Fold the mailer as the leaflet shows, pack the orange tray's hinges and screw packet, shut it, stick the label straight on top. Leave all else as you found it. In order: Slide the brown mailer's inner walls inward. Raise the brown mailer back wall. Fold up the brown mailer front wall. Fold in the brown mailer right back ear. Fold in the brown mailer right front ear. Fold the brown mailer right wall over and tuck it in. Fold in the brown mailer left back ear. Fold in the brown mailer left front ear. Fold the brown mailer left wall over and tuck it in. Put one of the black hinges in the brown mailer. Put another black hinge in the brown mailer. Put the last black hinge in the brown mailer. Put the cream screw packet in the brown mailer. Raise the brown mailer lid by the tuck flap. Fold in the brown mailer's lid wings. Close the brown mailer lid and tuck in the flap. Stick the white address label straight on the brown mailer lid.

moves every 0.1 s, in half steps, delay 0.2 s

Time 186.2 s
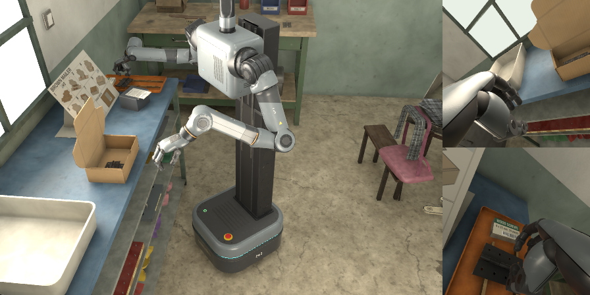C537 R351768777500600500411500545011t517527607i526565609m506544575r487540566e461725748 L442738545481598493593520531029t516476624i526431624m506430624r485430621e551735574

R500526500
R501514497
R502506499
hold
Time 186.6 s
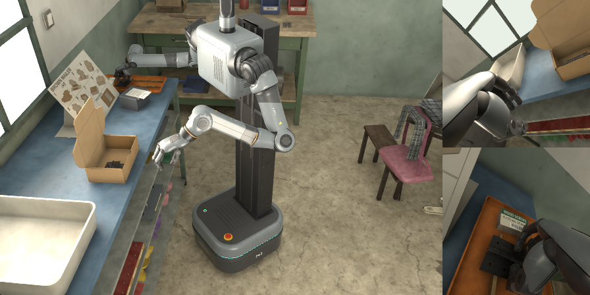C537 R351777777500600500411500545011t517527607i526565609m506544575r487540566e460727746 L442738545481598493593520531029t516476624i526431624m506430624r485430621e551735574

hold
Rt500504500i499496500
hold
Ri499496500
Ri499496501
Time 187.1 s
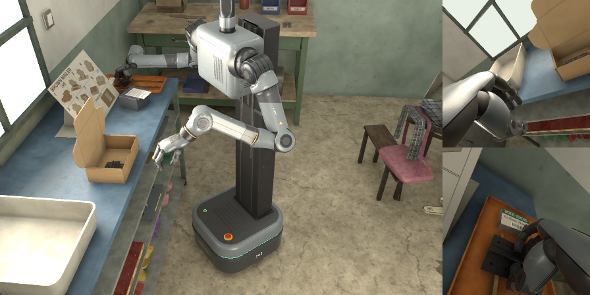C537 R351777777500600500411500545009t517529607i525563608m506544575r487540566e460727746 L442738545481598493593520531029t516476624i526431624m506430624r485430621e551735574

Rt500502501i499496501
Ri499496501
Rt500503500i499495500
R501504502t500503500i499495500
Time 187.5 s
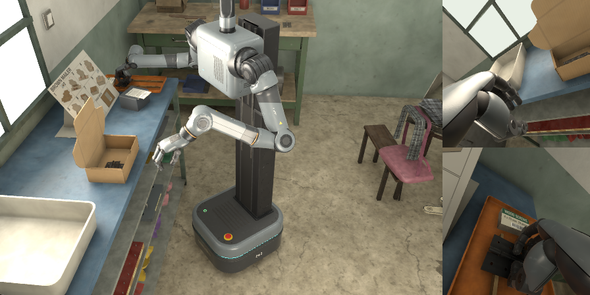C537 R351777776500600500411500545002t517532607i525558609m506544575r487540566e460727746 L442738545481598493593520531029t516476624i526431624m506430624r485430621e551735574

Rt500504500i499495500
Ri500496500
Rt500500499i500499499
R502504499t501503498i500497497m500500498r500500499
Ri500496497m500500497r500500497
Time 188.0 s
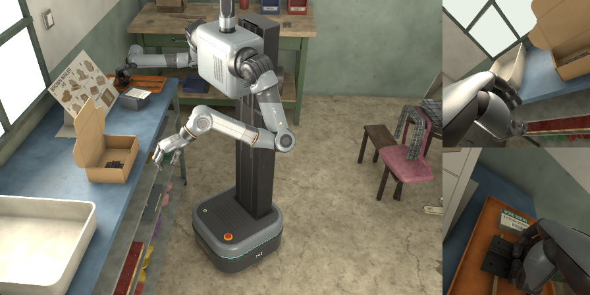C537 R351777777500600500411500545000t517535608i524553609m506544575r487540566e460727746 L442738545481598493593520531029t516476624i526431624m506430624r485430621e551735574

Rt501505499i500494498
Rt501506498i500494497m500500497r500500497
Rt501507498i500493497m500500497r500500497
Ri499493496m500500497
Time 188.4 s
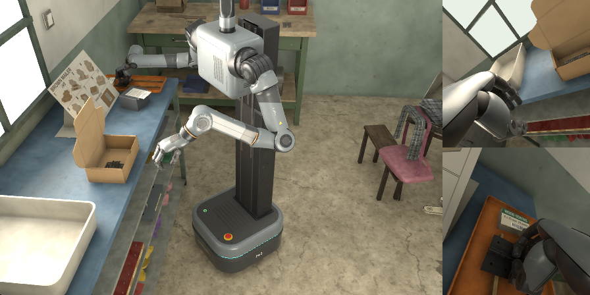C537 R351777777500600500411500545000t517535607i524553609m506544572r487540564e460727746 L442738545481598493593520531029t516476624i526431624m506430624r485430621e551735574

R501498502t501508497i499492496m500500497r500501498
R501492502
R500472500t501510496i499490494m500500497r500501498
R500444500t502511495r500501498
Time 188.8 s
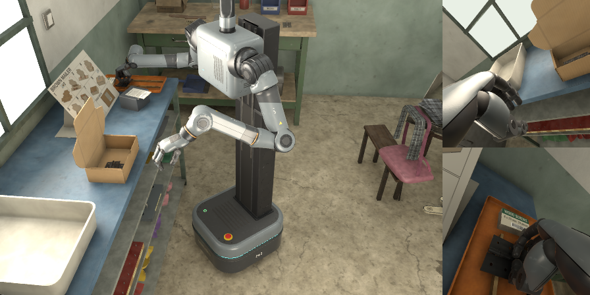C537 R351777777500600500411500545000t517535608i524552609m506544568r487541561e461727746 L442738545481598493593520531029t516476624i526431624m506430624r485430621e551735574

R500442500t502512494i499489492r500501498
R500470500
R500494500t502513494i499488492m500501498r500501498
hold
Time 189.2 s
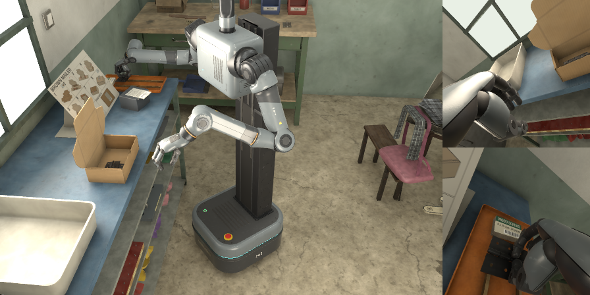C537 R351767777500600500411500545000t517535608i524552610m506544566r487542559e461725748 L442737545481598493593520531029t516476624i526431624m506430624r485430621e551735574

hold
hold
hold
R502496499
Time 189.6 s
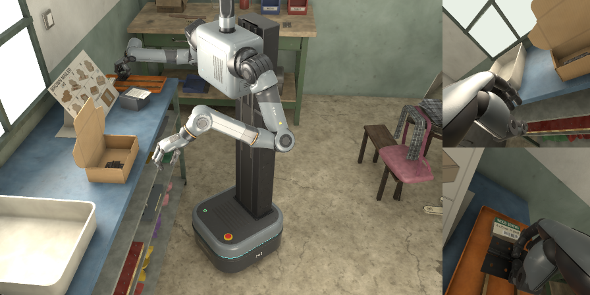C537 R351767777500600500411500545000t517535608i524553610m506545564r486543557e461725748 L442737545481598493593520531029t516476624i526431624m506430624r485430621e551735574

R503496501
hold
hold
hold
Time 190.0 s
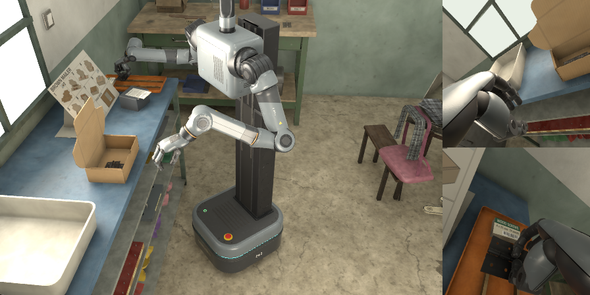C537 R351767777500600500411500545000t517535608i524553610m506545564r486543557e461725748 L442738545481598493593520531029t516476624i526431624m506430624r485430621e551735574

R512458492
R525420483
R537416470i499487490
R545434452
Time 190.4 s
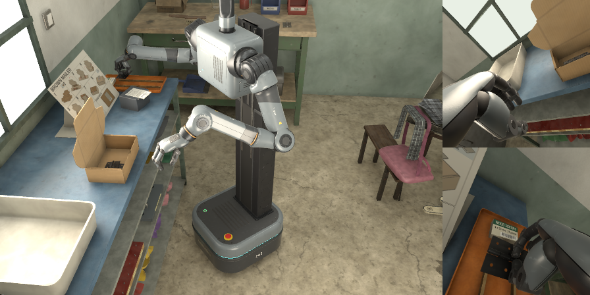C537 R353761776500600500411500545000t517536608i524553610m506545564r486543557e462725749 L441738545481598493593520531029t516476624i526431624m506430624r485430621e551735574

R539460430499498498500
R528482409499496498500
R518494398499496498500e517512486
R517498394499496498500e511512488
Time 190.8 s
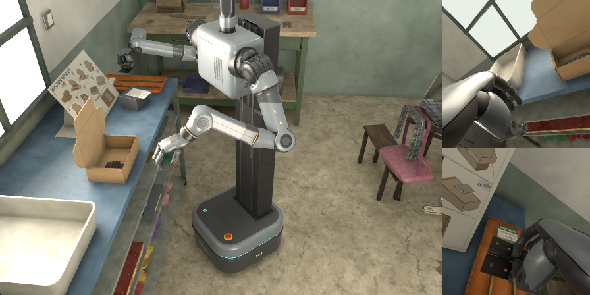C537 R361749764500600500410500544000t517536608i524553610m506545564r486543557e470724750 L442737545481598493593520531029t516476624i526431624m506430624r485430621e551735574

R515498393500494500500
R513498395498494501500
R509498392497494499500
R505500393499494498500
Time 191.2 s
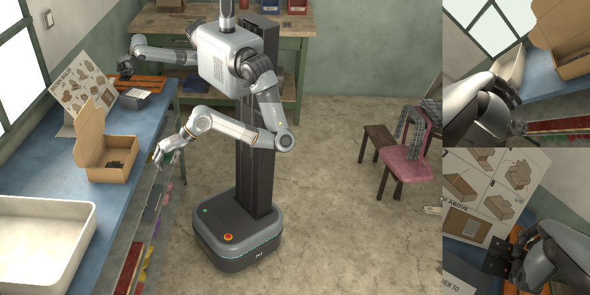C537 R365749740500600501409499541000t517535608i524553610m506545564r486543557e472727746 L442738545481598493593520531029t516476624i526431624m506430624r485430621e551736574

R503500394
R504500396499496498500e466514482
R503498394497494499500e462512480
R503498394e458516473
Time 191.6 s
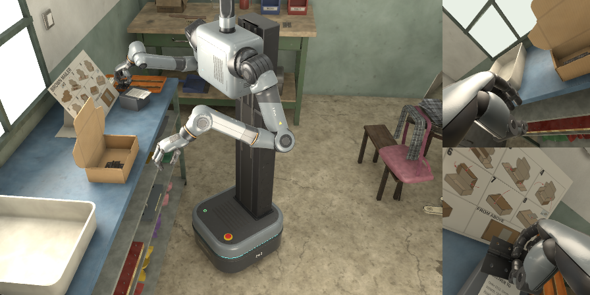C537 R366749714500600500407500537000t517535608i524553610m506545564r486543557e466732741 L442737545481598493593520531029t516476624i526431624m506430624r485430621e551735574

R507498396500496500500
R511500398500494500500
R519500400
R529498400499496498500
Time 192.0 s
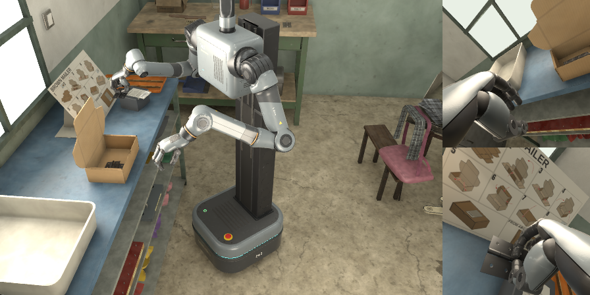C537 R367749691500600500406500534000t517535608i524553610m506545564r486543557e457736734 L442738545481598493593520531029t516476624i526431624m506430624r485430621e551735574

R539498404499494498500e473514463
R545500406500494500500e478512464
R544500408500496500500e479514454
R539498404499496498500e473516443
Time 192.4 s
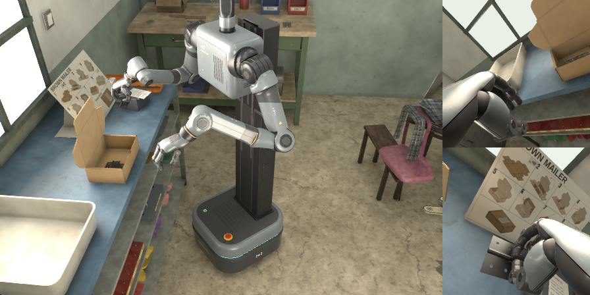C537 R374749672500600500405500531000t517535608i524552610m506545564r486543557e452738727 L442738545481598493593520531029t516476624i526431624m506430624r485430621e551735574

R529500400e468514432
R518500398e466510424
R507500396e462506419
R497502396
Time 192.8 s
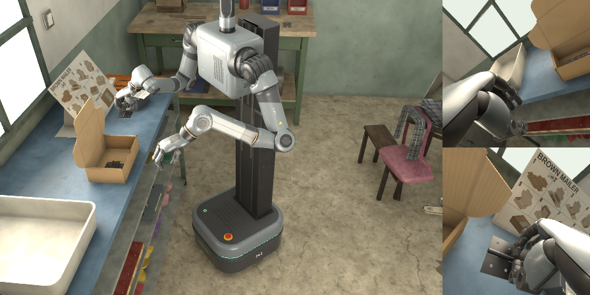C537 R382749650500600500404500529000t517535608i524552610m506545564r486543557e446741715 L442737545481598493593520531029t516476624i526431624m506430624r485430621e551735574

R490504396
R485504396
R483504396
R481504397
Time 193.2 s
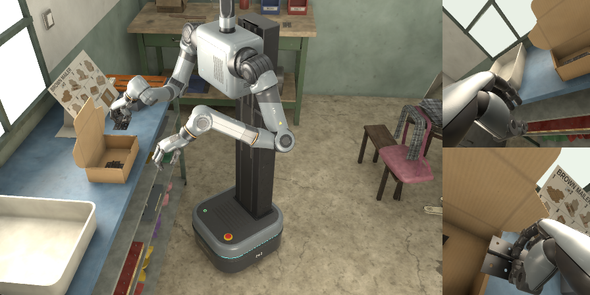C537 R381749627500600501404500529000t517535608i524552610m506545564r486543557e438741696 L442738545481598493593520531029t516476624i526431624m506430624r485430621e551735574

R481504397
R482506399e476466425
R483512403
R485520414
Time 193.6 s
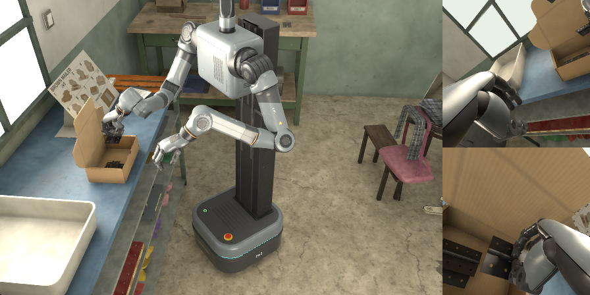C537 R376750604500600501404500529000t517535608i524552610m506545564r486543557e432736677 L442738545481598493593520531029t516476624i526431624m506430624r485430621e551735574

R489542437
R493566461
R496586483
R498592497
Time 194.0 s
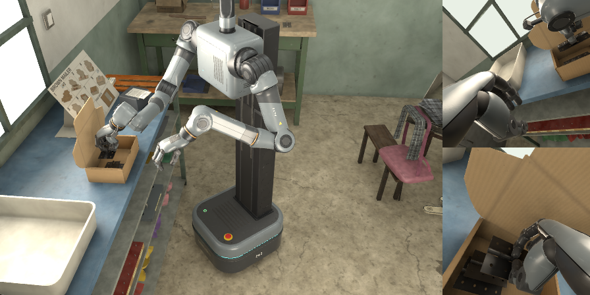C537 R374758587500600501404500529000t517535608i524552610m506545564r486543557e429729663 L442738545481598493593520531029t516476624i526431624m506430624r485430621e551736574

R499578503
R499554503
R499528503
hold
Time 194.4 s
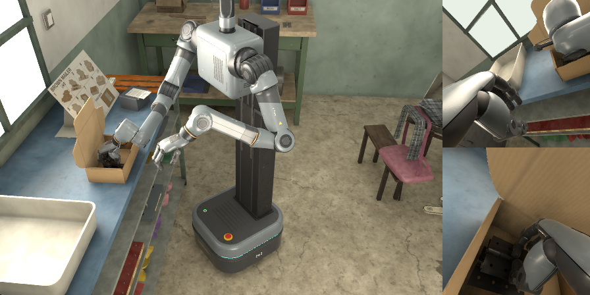C537 R373775586500600501404500529000t517535608i524552610m506545564r486543557e432730662 L442738545481598493593520531029t516476624i526431624m506430624r485430621e551736574

hold
hold
Rt502509495i499490493
Rt501503499i500496498
R500500500t500499500i500501500
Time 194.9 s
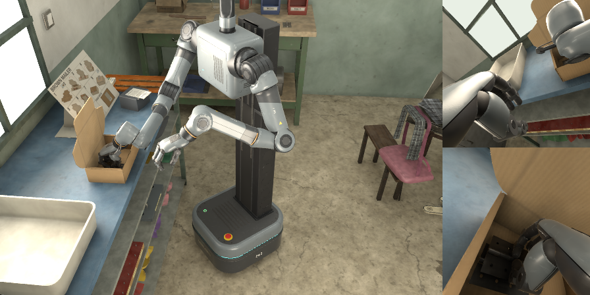C537 R373777586500600500404500529000t517535608i524552610m506545564r486543557e433730662 L442738545481598493593520531029t516476624i526431624m506430624r485430621e551736574

Ri500502500
Rt500498500i500503500
R501496502t500497500i500503500
R504474502498498501500t500493500i501507500m500500502r500499501
R506448505t500491500i501511499m500499505r500499505e491500511
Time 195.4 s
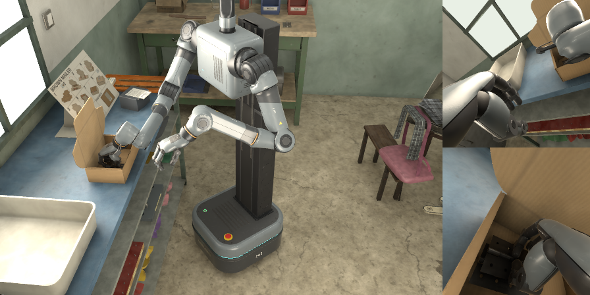C537 R373777586500600500404500529000t517534608i525555610m506545564r486543557e433730662 L442738545481598493593520531029t516476624i526431624m506430624r485430621e551736574

R506422508t501494499m500498507r500497507
R503406512t500498500m500499507r500498507
R509414528t500501500i500501500m500500506r500499505
R517432546t500501500
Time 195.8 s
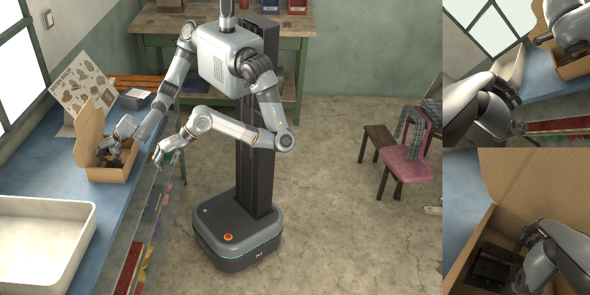C537 R374766587500600499404500528011t517526608i526564609m506544568r487541561e431730664 L442737545481598493593520531029t516476624i526431624m506430624r485430621e551735574

R527458571
R531476585m500500501r500500501
R522490558
R508498519
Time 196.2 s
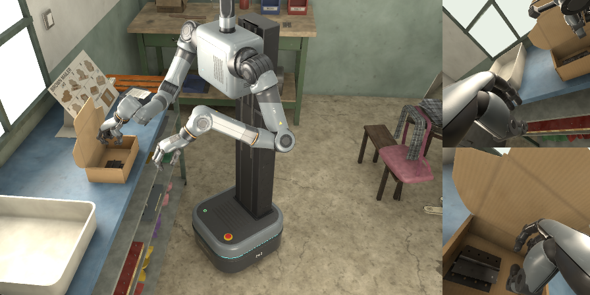C537 R378751597499600499404500528011t517527608i526565609m506544574r487540566e432734670 L442738545481598494593520531029t516476624i526431624m506430624r485430621e551735574

hold
hold
hold
hold
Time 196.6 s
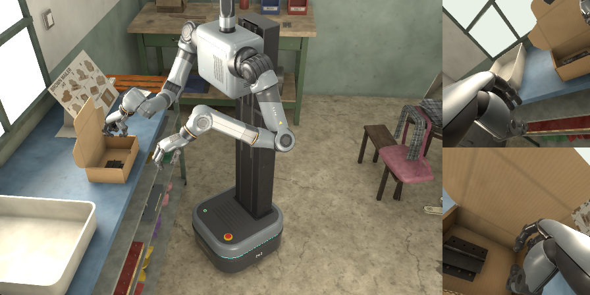C537 R381750604500600499404500528011t517527608i526565609m506544575r487540567e434736676 L442738545481598493593520531029t516476624i526431624m506430624r485430621e551735574

R499500503
R499502503
R498502501
Re492498503
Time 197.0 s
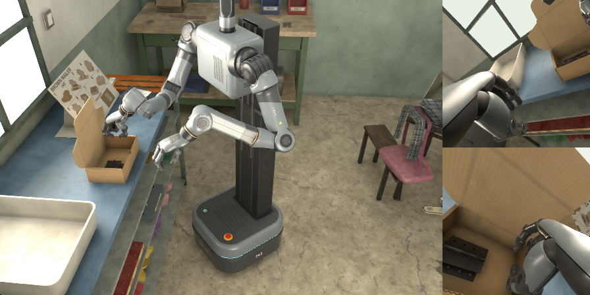C537 R381750604500600499404500528011t517527608i526565609m506544575r487540567e434736676 L442737545481598493593520531029t516476624i526431624m506430624r485430621e551735574

hold
hold
Rt500499501i500501502m500500501
Rt500494507i501509510m500501511r500499505
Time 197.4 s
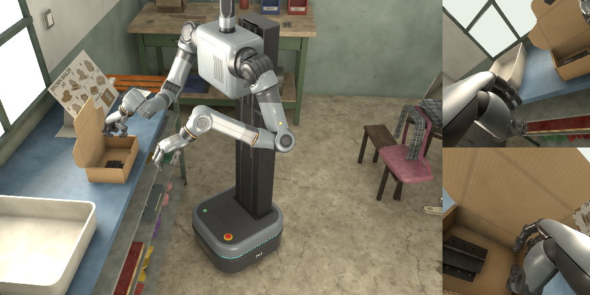C537 R380750604500600500404500528011t517527608i526565609m506544575r487540567e433736676 L442738545481598493593520531029t516476624i526431624m506430624r485430621e551735574

Rt500482515i502525516m500511532r500503526
Rt500471514i503533512m500540545r498529550
Rt500469507i502527504m500560536r496557548
Rt500478501m500552517r495557527
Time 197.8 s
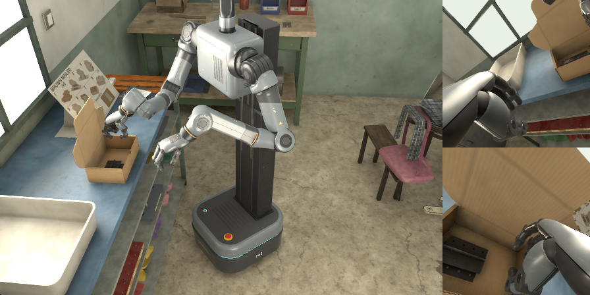C537 R380750604500600499404500528033t517516619i527583624m506548598r487539584e433736676 L442738545481598493593520531029t516476624i526431624m506430624r485430621e551735574

Ri501506499m500526503r496540504
Rt500495499i500503499m500509499
Rr499509498
hold
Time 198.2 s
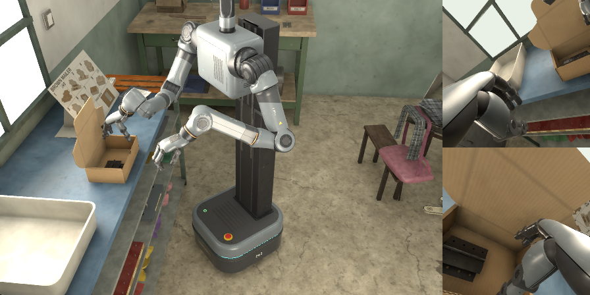C537 R380750604500600499404500528096t517489622i529604624m506604625r483601622e433736676 L442738545481598493593520531029t516476624i526431624m506430624r485430621e551735574

R502500511500498500500t500509502i500496501m500496500r500496500
R505498550501492502500t500511502i499490501m500490500r501489500
R507498589501486504500t500513501i499489501m500487500r501487500
R510498607500482507500t500512500i499489500m500488500r501488500
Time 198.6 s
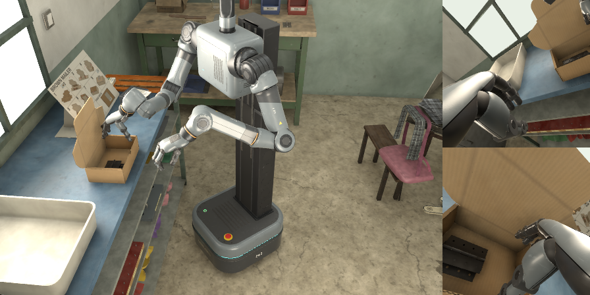C537 R381750605500600499404500528096t517489622i529605624m506606624r482606621e433737677 L442738545481598493593520531029t516476624i526431624m506430624r485430621e551735574

R511498609502482506500t500507500m500493500r500495500
R510498607503482505500t500505500m500497500r501494500e526502617
R505500603503484505500t500503500m500498500r500497500e529492618
R497500603t500501500m500499500r500496500e537488605
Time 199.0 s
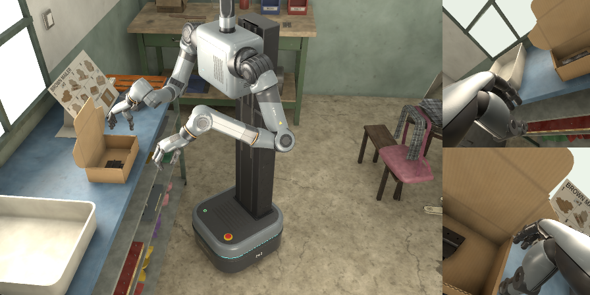C537 R382750627495600499401496516070t517505624i528591625m506591624r483591621e438741699 L442737545481598493593520531029t516476624i526431624m506430624r485430621e551735574

R489500604500498500500t500508500i500496500m500497500e541484593
R478500602t500501500i500498500
R466500596t500503500i500498500
R454500589t500497500i500499500m500498500
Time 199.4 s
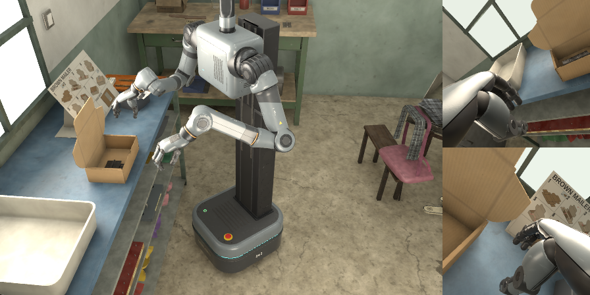C537 R382750650493600500401493508065t517508624i527589625m506589624r484587621e446739723 L442738545481598494593520531029t516476624i526431624m506430624r485430621e551735574

R445500586501500502500
R444502589i500499500e517474546
R451502591
R462500593
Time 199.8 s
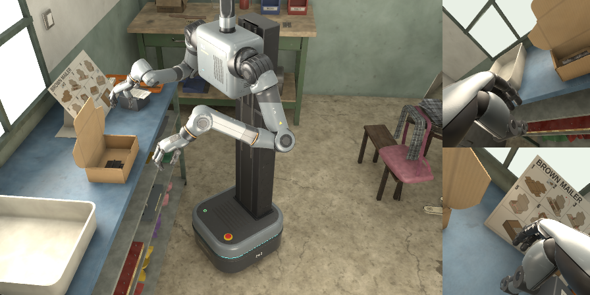C537 R372750670493600500401493508062t517509624i527587625m506587624r484586621e453734736 L442738545481598493593520531029t516476624i526431624m506430624r485430621e551735574

R474500597
R488500600
R497500603
R503500604500498500500
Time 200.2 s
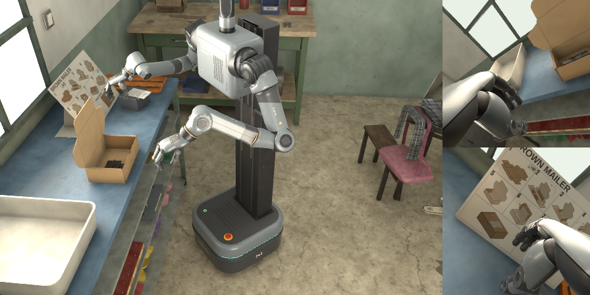C537 R363750691493600500401493508062t517508624i527586625m506586624r484586621e459728745 L442738545481598493593520531029t516476624i526431624m506430624r485430621e551735574

R503500604e552466530
R503500604e547466526
R504500606503500501500e542470522
R503502607e535472520
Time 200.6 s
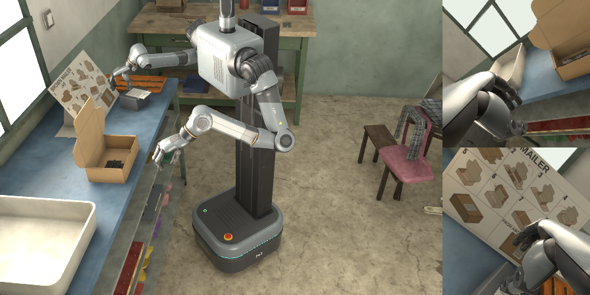C537 R363750717493600499400493506062t517508624i527586625m506586624r484586621e473720753 L442737545481598493593520531029t516476624i526431624m506430624r485430621e551735574

R499500605
R494500605
R490502603
R485502602
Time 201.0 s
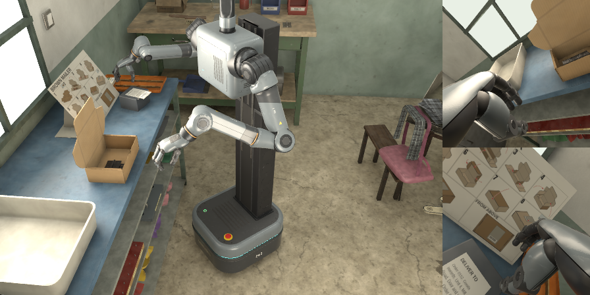C537 R364750738493600500400493506062t517508624i527586625m506586624r484586621e479715756 L442738545481598493593520531029t516476624i526431624m506430624r485430621e551736574

R478500599
R465500587
R448500574
R432500556
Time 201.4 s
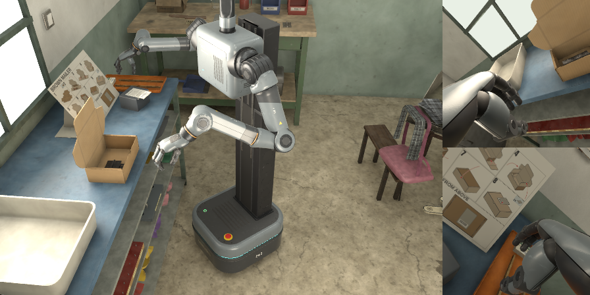C537 R360750760493600500400493506062t517508624i527586625m506586624r484586621e478710760 L442737545481598493593520531029t516476624i526431624m506430624r485430621e551736574

R415500538
R406504525
R409516518
R427544513
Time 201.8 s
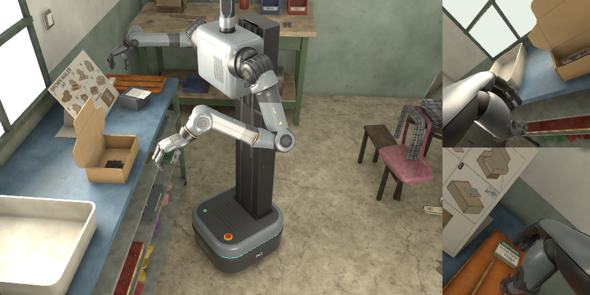C537 R343750774493600499400493506062t517508624i527586625m506586624r484586621e457707761 L442737545481598493593521531029t516476624i526431624m506430624r485430621e551736574

R451562509
R476544504
hold
R502502496
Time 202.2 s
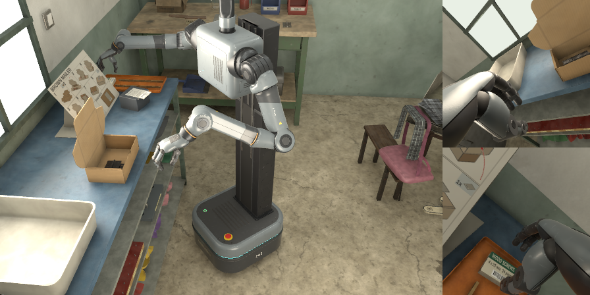C537 R330759777494600499400494506062t517508624i527586625m506586624r484586621e445708758 L442738545481598493593520531029t516476624i526431624m506430624r485430621e551736574

hold
hold
hold
R499502498
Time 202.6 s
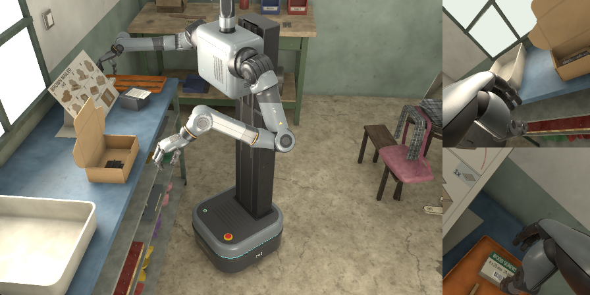C537 R329760777493600500400493507062t517508624i527586625m506586624r484586621e444709757 L442738545481598493593520531029t516476624i526431624m506430624r485430621e551736574

R499502498
hold
hold
R502536499
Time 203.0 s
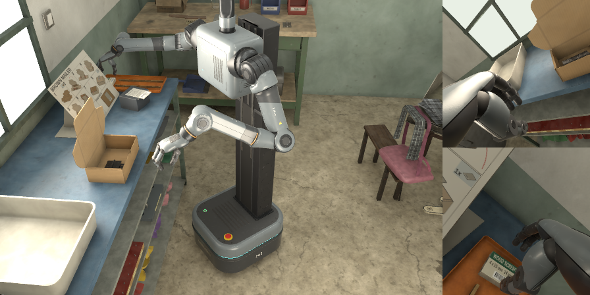C537 R329761777493600500400493507062t517508624i527586625m506586624r484586621e444709757 L442738545481598493593520531029t516476624i526431624m506430624r485430621e551736574

R504568499
R503568501
R500548500
R502526499
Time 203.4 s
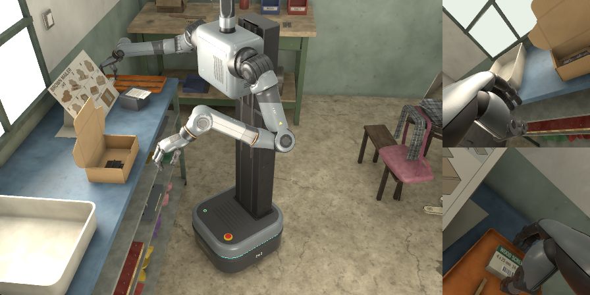C537 R329770777493600500400493507062t517508624i527586625m506586624r484586621e443712755 L442738545481598493593520531029t516476624i526431624m506430624r485430621e551736574

hold
hold
hold
hold
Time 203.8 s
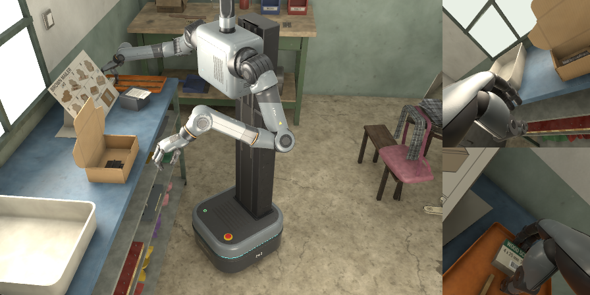C537 R330775777493600500400493506062t517508624i527586625m506586624r484586621e442714753 L442738545481598493593520531029t516476624i526431624m506430624r485430621e551736574

hold
hold
R501498502
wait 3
Rt500504500i500495500m500495500r500495500
hold
Rm500495500r500495500
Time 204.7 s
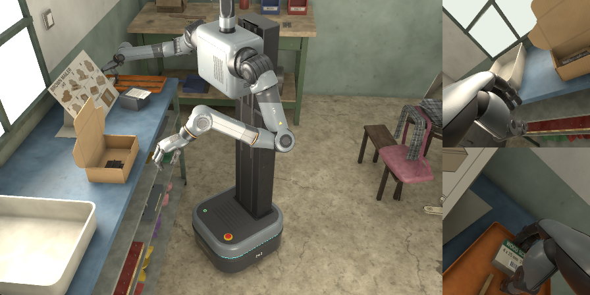C537 R330775777493600500400493507062t517508624i527586625m506586624r484586621e442714753 L442738545481598493593520531029t516476624i526431624m506430624r485430621e551736574

Rt500504500i500495500m500495500r500495500
Ri500495500m500495500r500495500
Rt500503500i500495500m500495500r500495500
Rt500504500i500495500m500495500r500495500
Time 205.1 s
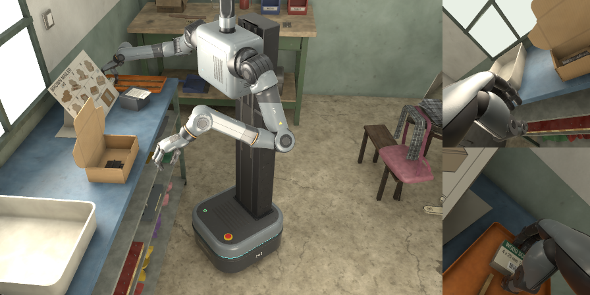C537 R330775777493600500400493507051t517513624i527580625m506580625r484579621e442714753 L442738545481598493593520531029t516476624i526431624m506430624r485430621e551736574

Rt500501500i500499500m500499500r500495500
Rt500507499i500497499r500499500
Rt501513498i500495499m500499499r500499500
Rt501515498i500494499m500498499
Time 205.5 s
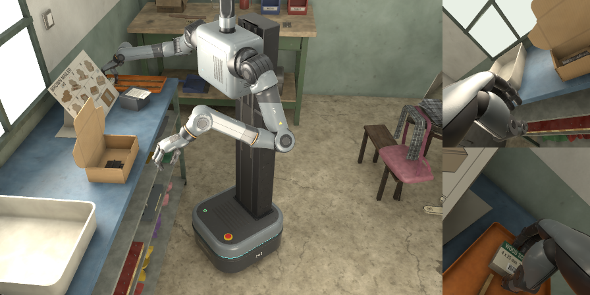C537 R330775777493600500400493507048t517512624i526577625m506576625r485575621e442714753 L442738545481598493593520531029t516476624i526431624m506430624r485430621e551736574

Rt500514498i499492499m500495499
Ri499491499
hold
hold
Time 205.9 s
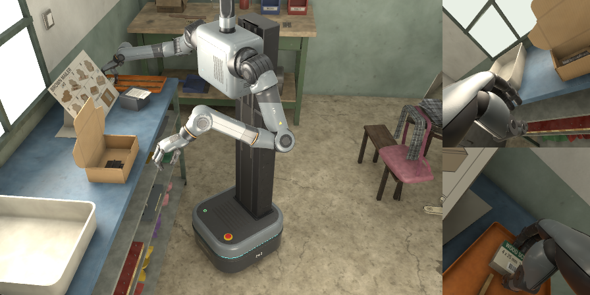C537 R330775777493600500400493507046t517514623i526576625m506576624r485576621e442714753 L442738545481598493593520531029t516476624i526431624m506430624r485430621e551736574

R500480500
R500460500
R500452500
R502456499e506480515
